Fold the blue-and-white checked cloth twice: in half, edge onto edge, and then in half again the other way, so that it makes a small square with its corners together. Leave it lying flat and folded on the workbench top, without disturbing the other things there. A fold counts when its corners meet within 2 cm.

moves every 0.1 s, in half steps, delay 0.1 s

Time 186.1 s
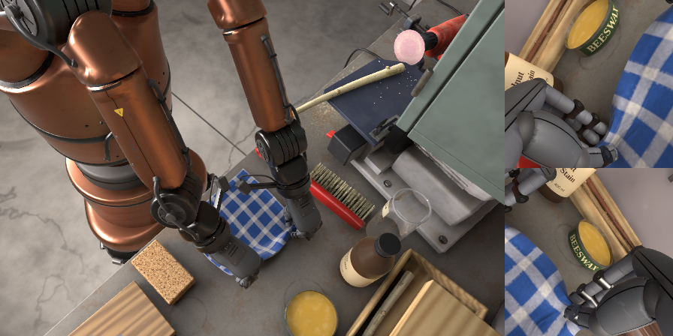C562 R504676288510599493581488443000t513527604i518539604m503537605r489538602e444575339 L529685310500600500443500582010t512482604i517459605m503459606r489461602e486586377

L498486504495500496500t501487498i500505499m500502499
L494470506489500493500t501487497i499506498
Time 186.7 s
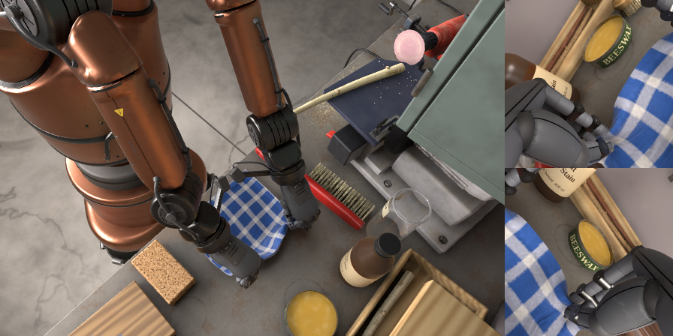C562 R504676288510599493581488443000t513527604i518539604m503537605r489538602e444575339 L528677312507599491443512581001t513474604i518461604m504461605r489462602e482577379

L500500500
Lt501489497m500504498
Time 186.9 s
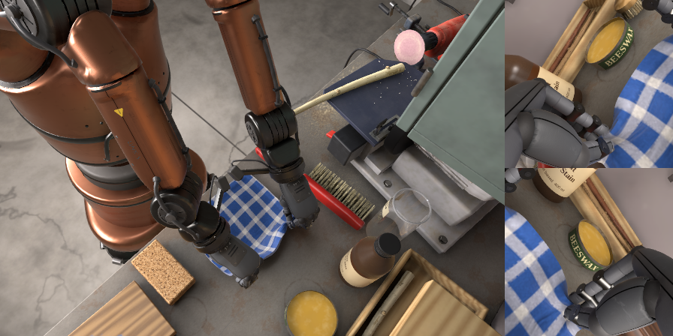C562 R504677288510599493581488443000t513527604i518539604m503537605r489538602e444575339 L528677311507599490443512581001t513475604i518461604m504462605r489462602e483577379

hold
hold
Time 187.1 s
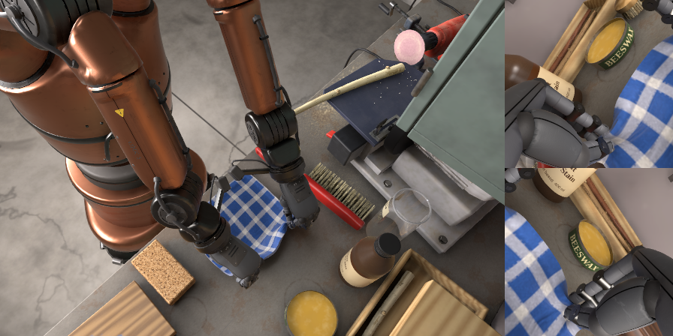C562 R504677288510599493581488443000t513527604i518539604m503537605r489538602e444575339 L528677312507599490443512581001t513475604i518461604m504462605r489462602e483577379

R484482516496498493500 L484482516494500494500
R466468533491498484500 L464468534486498487500
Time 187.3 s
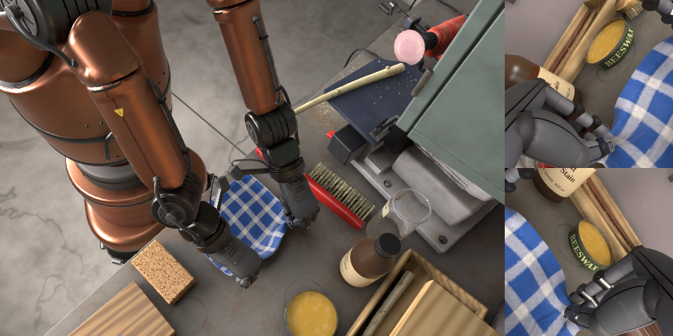C562 R504676288511599493581487443000t513527604i518539604m503537605r489538602e445574342 L528677312507599489443513581000t513475604i518461604m504462605r489462602e481575379

R447476549486496476500 L447474552477496484500
R437496555481496472500 L437496562473496481500
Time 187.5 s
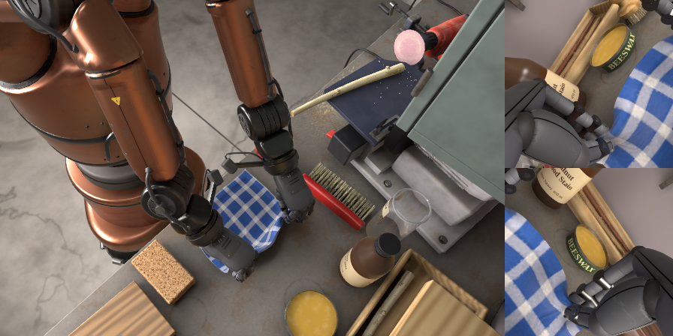C562 R500672293518598489581478445000t513527604i518539604m503537605r489538602e446571349 L523673316513598482443522579000t513474604i518461604m504462605r489462602e477569379

R436522553480496470500 L438522561472494479500
R440540551480496470500e538562529 L442538559472494479500e495542471
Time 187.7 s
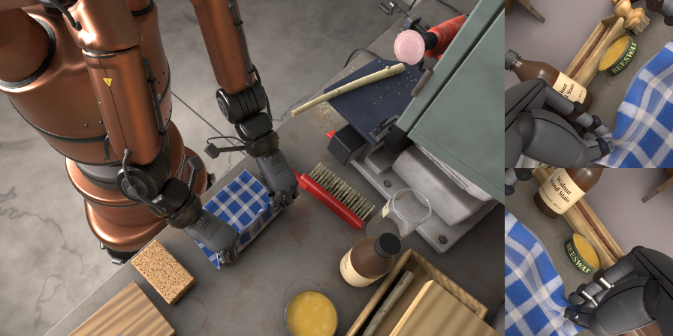C562 R494672297527595484579469447000t513527604i518539604m503537605r489538602e448571352 L518673322519595475444531576000t513474604i518461604m504462605r489462602e475569379

R445540548483496475500e535572517 L446538554476496482500e522554483
R453530543486496480500 L455530547479496484500e535554493
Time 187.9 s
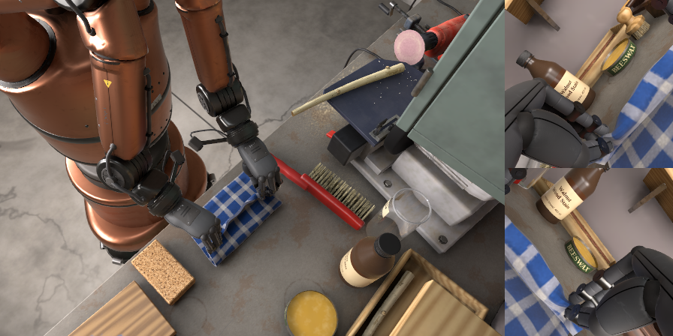C562 R486677304539589476575454453000t513527604i518539604m503537605r489538602e454581356 L510678329529589464446546570000t513474604i518461604m504462605r489462602e475575375

R464520534491498484500 L465518536484498488500e528544496
R474512522493498488500 L473508525489498493500e521530500
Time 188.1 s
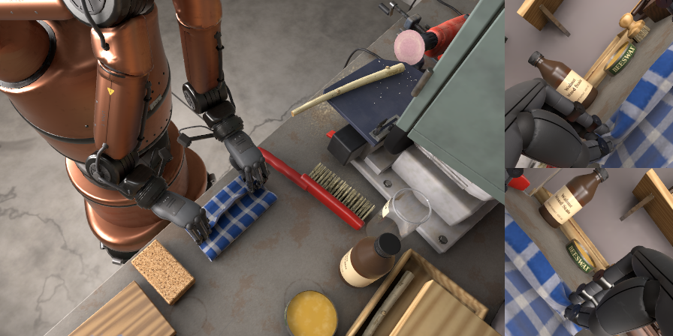C562 R482680308545585472572447456000t513527604i518539604m503537605r489538602e455587356 L506681334534584459447554566000t513474604i518461604m504462605r489462602e478581374

R486504512 L485502513
hold
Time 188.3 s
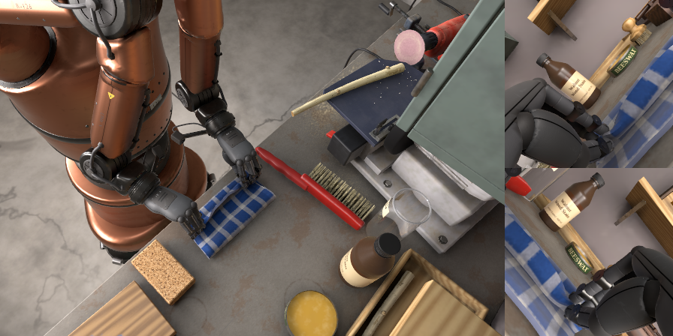C562 R480680310548582470570443457000t513527604i518539604m503537605r489538602e456588356 L504681336536582456448557564000t513474604i518461605m504462605r489462602e480582375

hold
hold
